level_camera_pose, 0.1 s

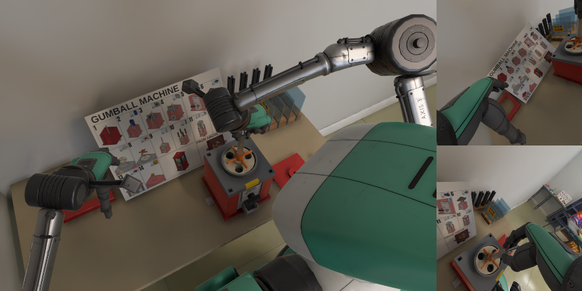R 65 615 448, -1 100 1, 66 0 75, 10, tips 16 32 124, 23 56 125, 6 58 125, -10 43 56, -22 41 51. L -228 609 300, 0 100 0, 9 0 -100, 96, tips 15 16 121, 21 -108 123, 4 -110 123, -13 -111 119, -28 -108 100. Base. Camera 925, 1 83 56, 100 -1 0
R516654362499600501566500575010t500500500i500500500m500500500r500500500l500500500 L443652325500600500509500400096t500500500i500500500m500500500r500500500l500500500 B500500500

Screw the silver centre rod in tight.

R518653362500600501558499582011t500499500i500501500m500501500 L443652325499600500509500400096i500496497
